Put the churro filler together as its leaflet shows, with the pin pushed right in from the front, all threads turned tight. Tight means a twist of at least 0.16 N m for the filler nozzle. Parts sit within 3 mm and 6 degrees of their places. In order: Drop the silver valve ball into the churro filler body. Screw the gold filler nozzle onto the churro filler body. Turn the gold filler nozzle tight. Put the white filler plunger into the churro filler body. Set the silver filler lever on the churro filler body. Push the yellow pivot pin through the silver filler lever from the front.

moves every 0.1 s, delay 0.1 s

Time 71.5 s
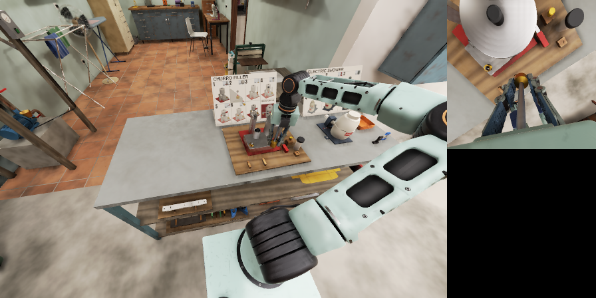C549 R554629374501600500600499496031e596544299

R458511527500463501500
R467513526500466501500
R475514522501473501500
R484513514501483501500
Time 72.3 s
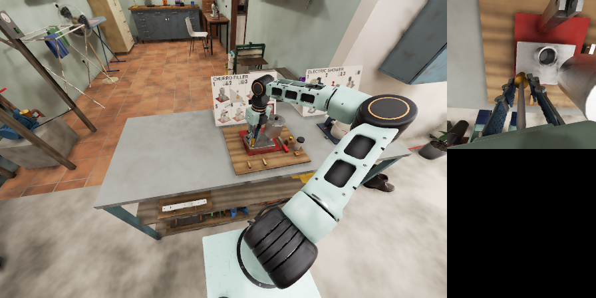C549 R537638387500600500586500551031e590555318

hold
R500500500
R500502500
R501504499501500500500
R501505499
R501505499500500501500
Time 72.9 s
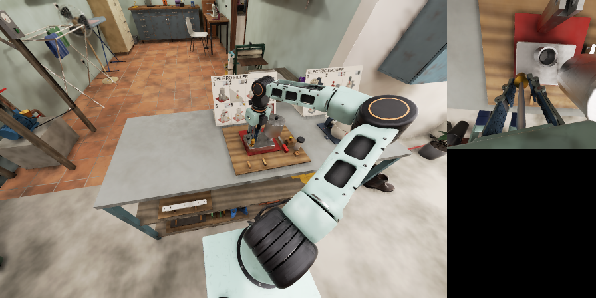C549 R537639387500600501586500551031e591555318

R501505500500500501500
R501505500
R500505500
R500505500
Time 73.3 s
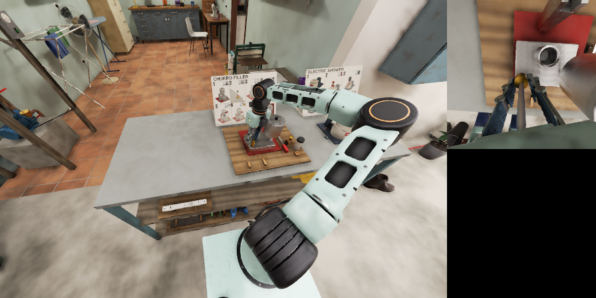C549 R537641387499600501586500551031e591557318

R500505500
R500504500
hold
hold
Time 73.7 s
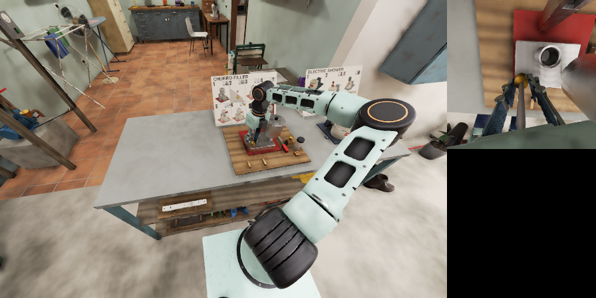C549 R537643387499600501586500551031e591557318

R500502499500522500500
R500502500500544500500
R500503500500552500500
R500502500500552501500
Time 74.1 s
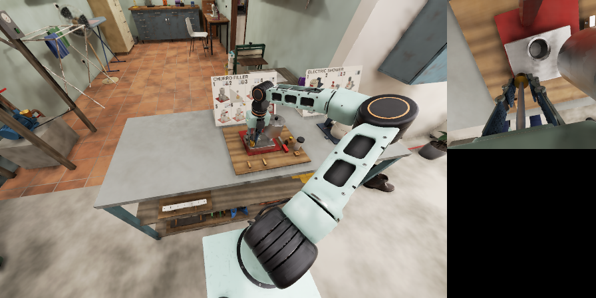C549 R537643387500600501600500501031e589553318

R500502500500552501500
R500502500499553501500
R500502500499553501500
R501502500500553501500
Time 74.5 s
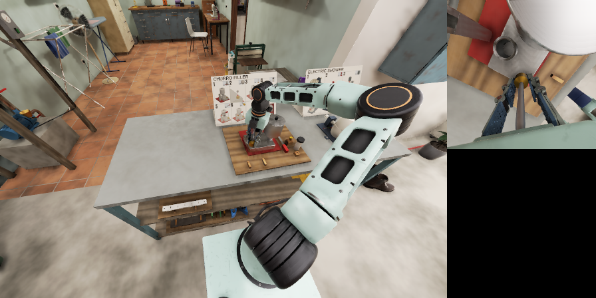C549 R537643387500600501578501437031e586548318

R501502500500552501500
R501502500500553501500
R501502500500554501500
R501502500500553500500
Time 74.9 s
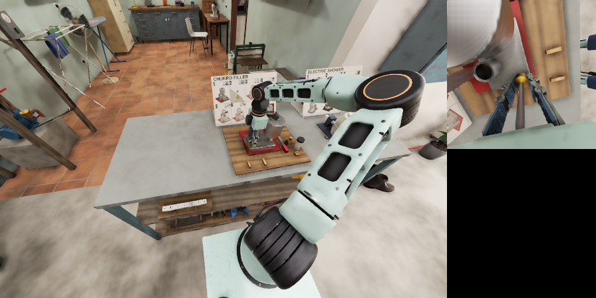C549 R537643387499600501501501400031e581540317

R501502500500553500500
R501502500500553500500
R501502500500552500500
R501502499500553501500e483485500
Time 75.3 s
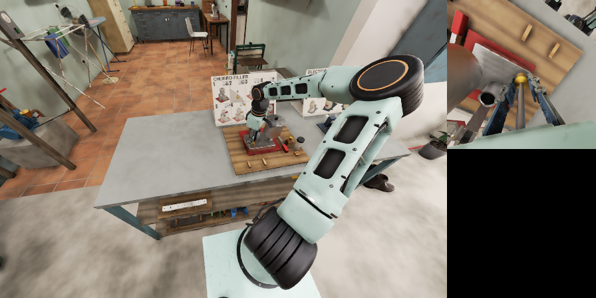C549 R537643387500600501429501430031e574534317

R501502499500552501500
R501502499499552501500
R501502499499553501500e490495501
R501501499499552501500e497499500
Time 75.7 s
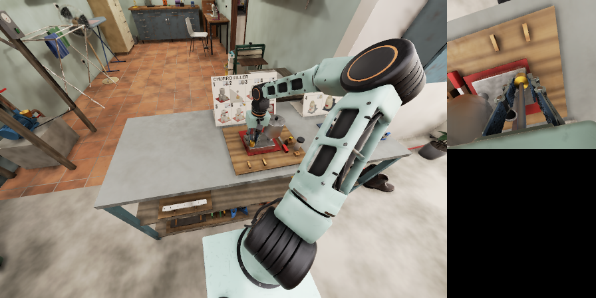C549 R537643387500600501400500501031e568529317

R501501499499553501500e500501501
R501501499499552501500e501501500
R500501499500553501500e501501500
R500501499500553501500e501500499
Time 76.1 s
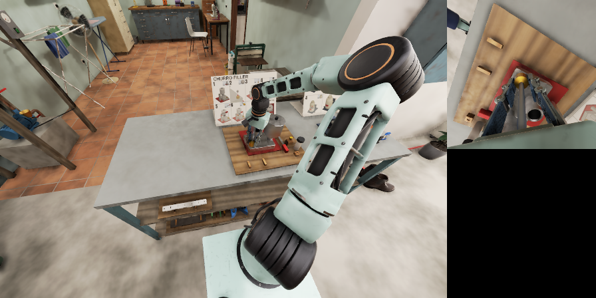C549 R537643387500600501431500572031e568529317

R500501499500552502500e501500499
R500501499500552502500e503501499
R500501499501552501500e504501499
R500501499501553501500
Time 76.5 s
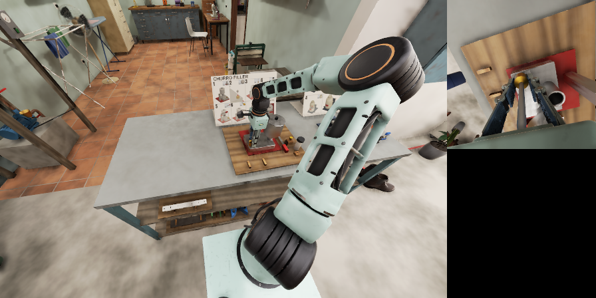C549 R537643387500600500502500600031e568529317

R500501499500552501500e491493499
R500501499500551500500
R500501500500546500500
R500501500500540500500
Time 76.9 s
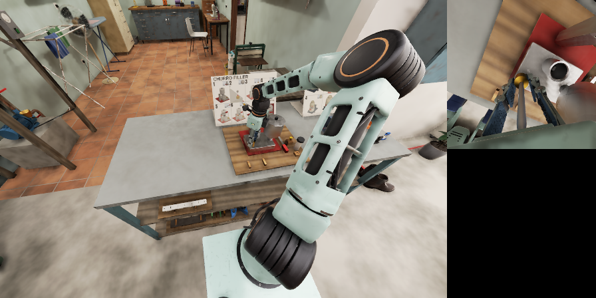C549 R537643387499600501570500571031e563526317

R500501500500531500500
R500502500500521500511e481492501
R500501500500511501500
R499500501500504500500e492497500
